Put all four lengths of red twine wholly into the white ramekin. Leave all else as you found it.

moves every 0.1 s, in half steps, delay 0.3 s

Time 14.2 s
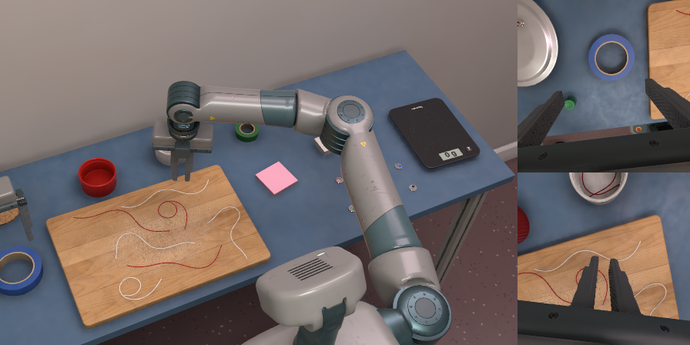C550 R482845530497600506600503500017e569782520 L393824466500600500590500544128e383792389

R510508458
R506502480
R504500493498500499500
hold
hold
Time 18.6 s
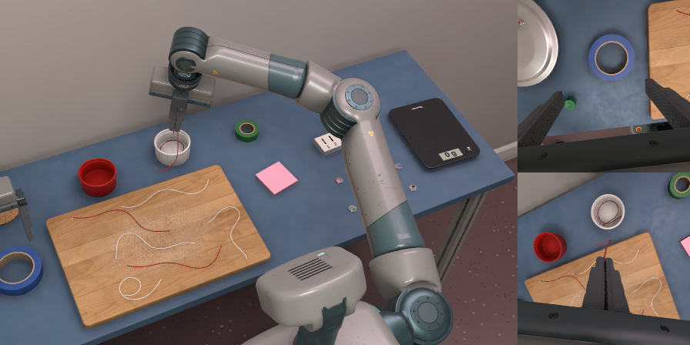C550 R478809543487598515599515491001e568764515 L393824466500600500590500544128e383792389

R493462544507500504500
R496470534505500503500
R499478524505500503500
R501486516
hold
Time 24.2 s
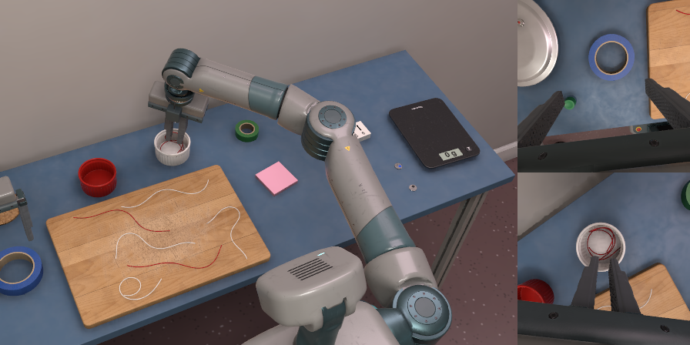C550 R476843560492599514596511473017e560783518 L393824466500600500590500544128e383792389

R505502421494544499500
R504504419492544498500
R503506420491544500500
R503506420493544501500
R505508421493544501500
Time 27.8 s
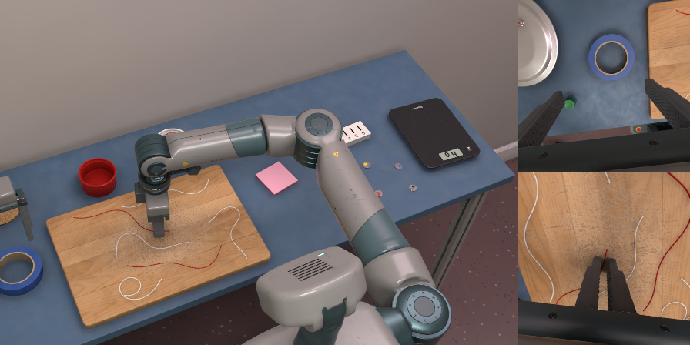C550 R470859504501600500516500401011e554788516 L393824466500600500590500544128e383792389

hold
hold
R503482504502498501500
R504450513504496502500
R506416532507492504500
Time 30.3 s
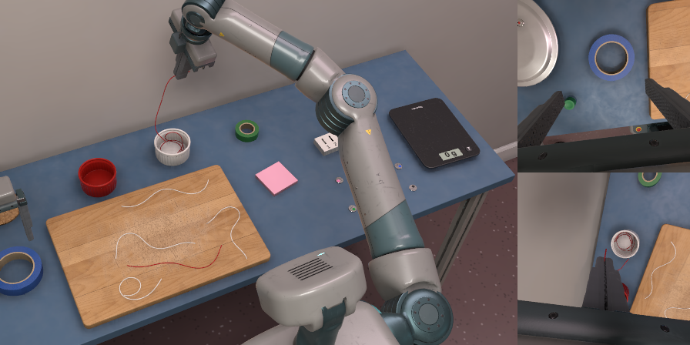C550 R479795568479594527546534418001e565760513 L393824466500600500590500544128e383792389

R504498500
hold
hold
hold
hold
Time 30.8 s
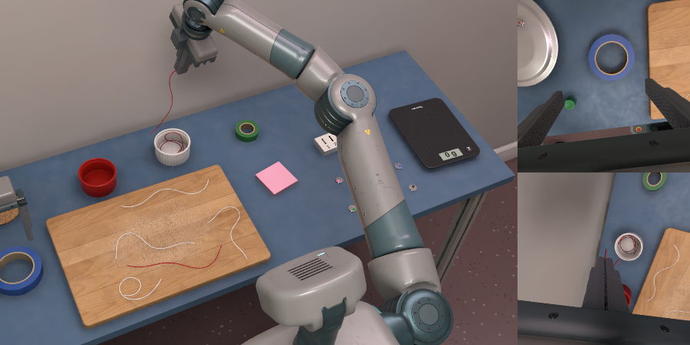C550 R480794570479594528547535419001e565759513 L393824466500600500590500544128e383792389

hold
R504498497
hold
hold
hold
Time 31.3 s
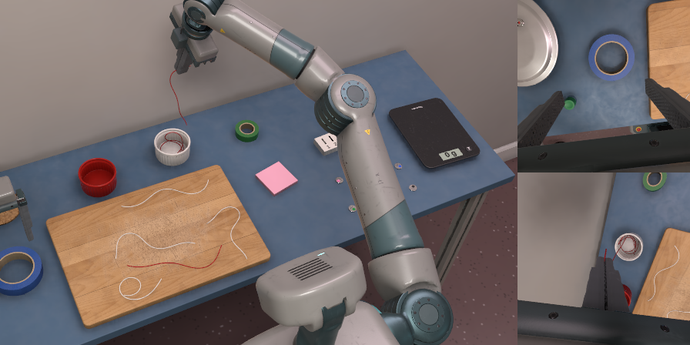C550 R480794570479594528547535419001e565759513 L393824466500600500590500544128e383792389

hold
hold
hold
hold
hold
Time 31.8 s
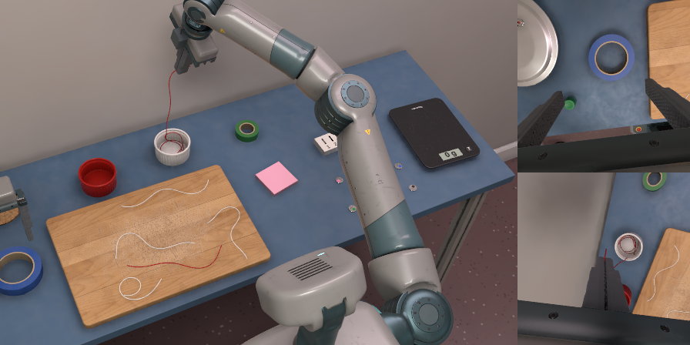C550 R480794570479594528547535419001e565759513 L393824466500600500590500544128e383792389

hold
hold
hold
hold
hold
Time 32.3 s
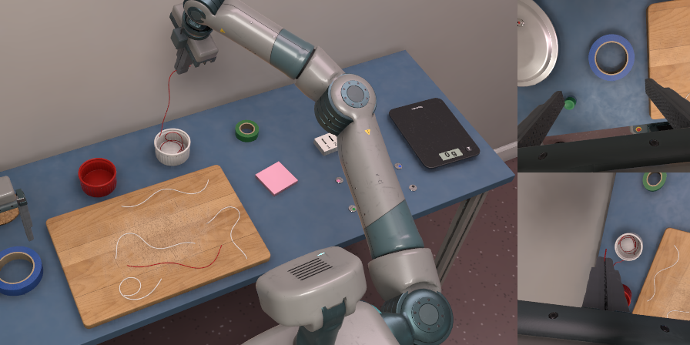C550 R480794570479594528547535419001e565759513 L393824466500600500590500544128e383792389

hold
hold
hold
hold
hold
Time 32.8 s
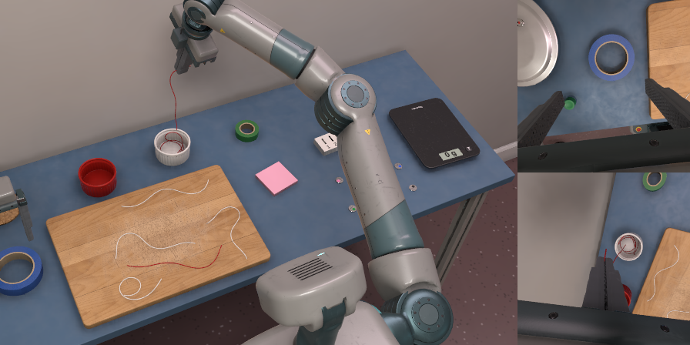C550 R480794570479594528547535419001e565759513 L393824466500600500590500544128e383792389

hold
R491516509501498503500
R480534517502498505500
R482554509501498503500
R497564494498500499500
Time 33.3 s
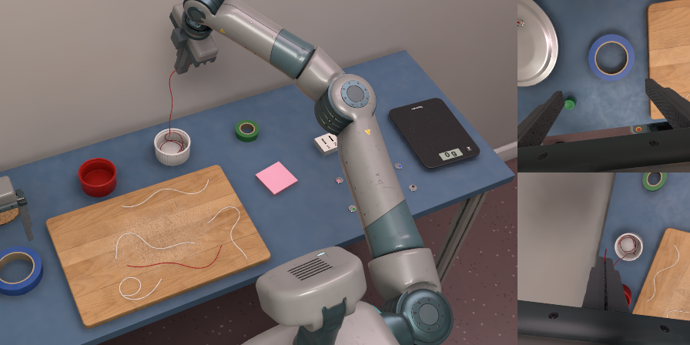C550 R479794570479594528547535419001e565759513 L393824466500600500590500544128e383792389

R511574488
R523578494
R528584508
R530586520
R526588525496498498500
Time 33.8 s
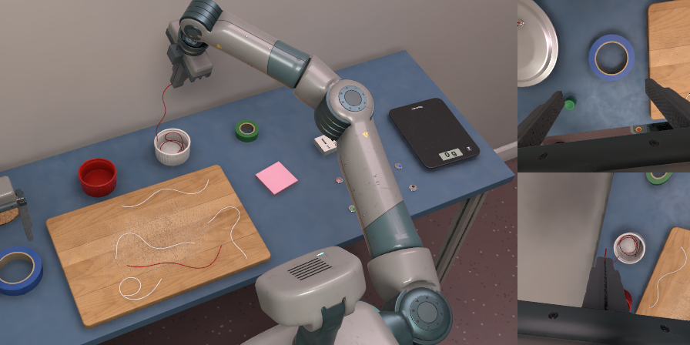C550 R477807571478594528547535419001e566766515 L393824466500600500590500544128e383792389

R519588524493498496500
R509586518491500495500
R501586507488500492500
R490582493489500490500
R484576478489500490500
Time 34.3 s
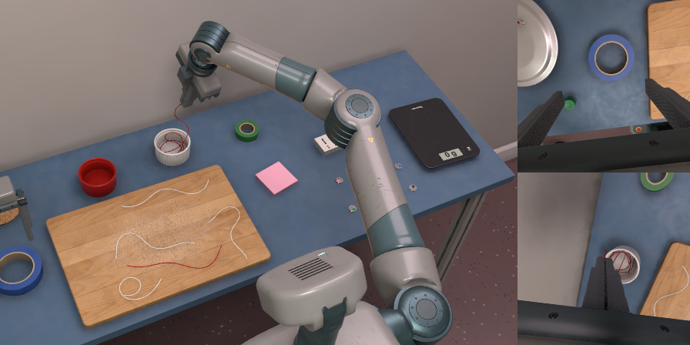C550 R482828576479595525548532419001e572777520 L393824466500600500590500544128e383792389

R481568472490500493500
R480560469492500494500
R486562470
R491564470
R497560467e504530505
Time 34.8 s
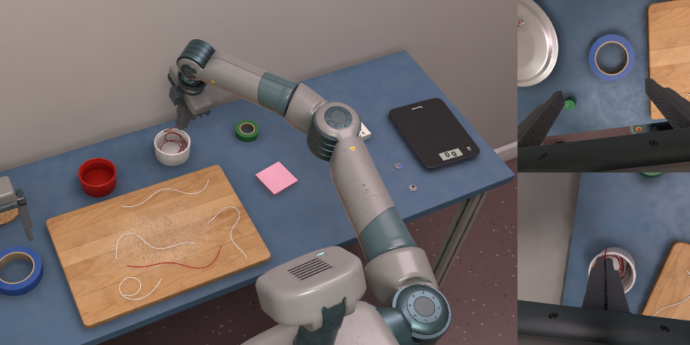C550 R479846573486598517550522416001e563786519 L393824466500600500590500544128e383792389

R495544466e501518503
R484524474
R477510488
R481500497
hold
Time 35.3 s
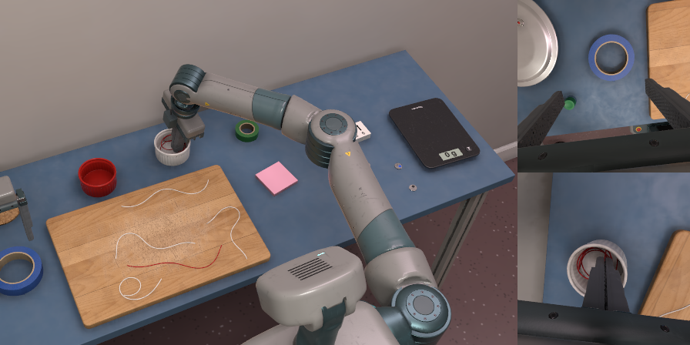C550 R476858566488598516550520416001e563792520 L393824466500600500590500544128e383792389

hold
R503498499
hold
hold
hold
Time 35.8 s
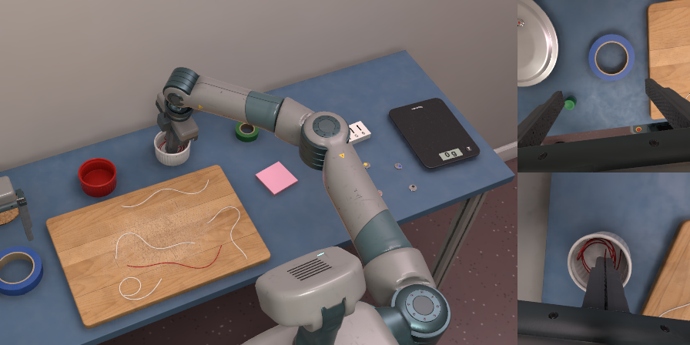C550 R473859566487598516550520416001e559792519 L393824466500600500590500544128e383792389

hold
R504494497500500500516
R504488497
R503466499
R503442495500502500500
R500420470498506499500
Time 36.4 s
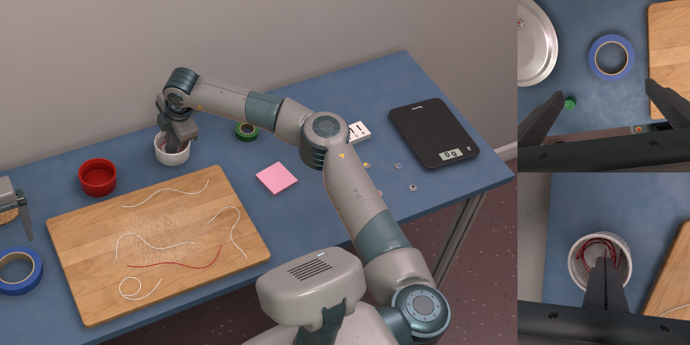C550 R473859566487598516550520416012e559792518 L393824466500600500590500544128e383792389

R496414442496510498500
R492438406495516497500
R489470382493522496500
R489494368492524494500
R489504366491526495500
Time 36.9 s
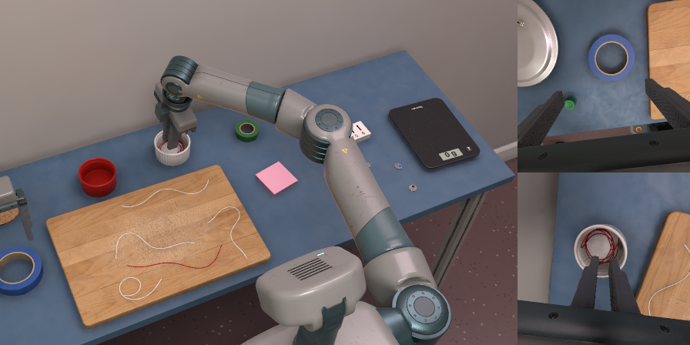C550 R472847561488598515548519414017e559785518 L393824466500600500590500544128e383792389

R488506363491526495500
R486508362489526494500
R486508362488526496500
R486510362490526497500
R489510361490526497500
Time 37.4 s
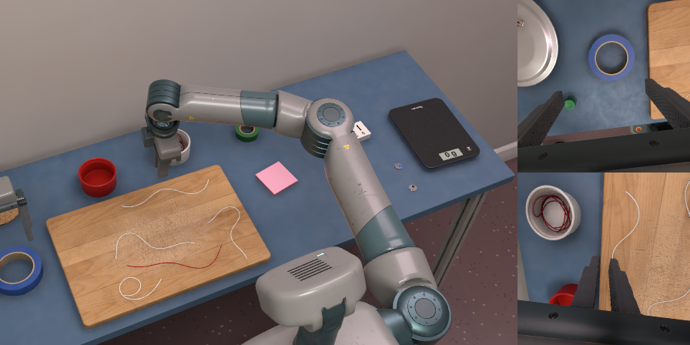C550 R469844533494599512532513406017e559781517 L393824466500600500590500544128e383792389

R488508363490526497500
R485508364490524497500
R487508369489524499500
R490508389491520500500
R492504415492516498500
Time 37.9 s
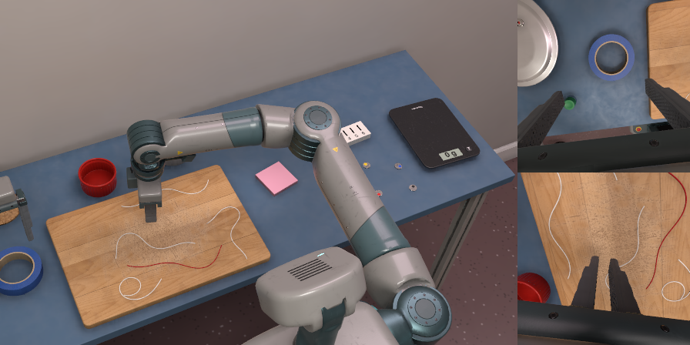C550 R466846502498600506512506401017e551780514 L393824466500600500590500544128e383792389

R496502451
R500500478
hold
R503498499499500502500
R503498499
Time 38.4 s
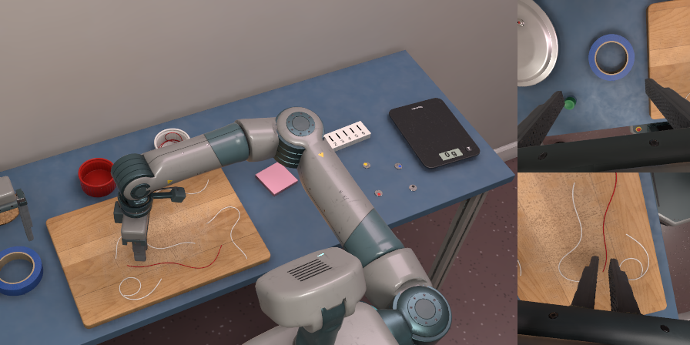C550 R463848480500600501498501400017e542781509 L393824466500600500590500544128e383792390

hold
R503500499
R496514500
R489532499
R483548498
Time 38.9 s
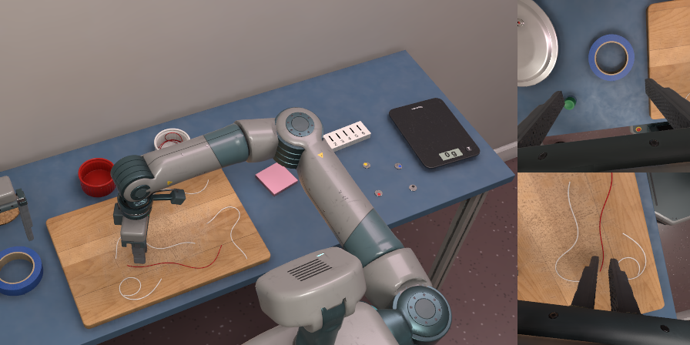C550 R463848479500600500497500400017e543781509 L393824466500600500590500544128e383792389

R483552498
R488542498
R496530498
hold
R503506499
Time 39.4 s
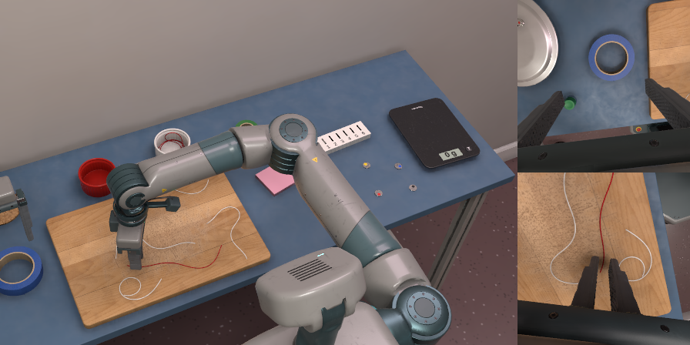C550 R460855479500600500497500400017e540785509 L393824466500600500590500544128e383792389

hold
hold
R503502499500500500497
hold
R503502499500500500497
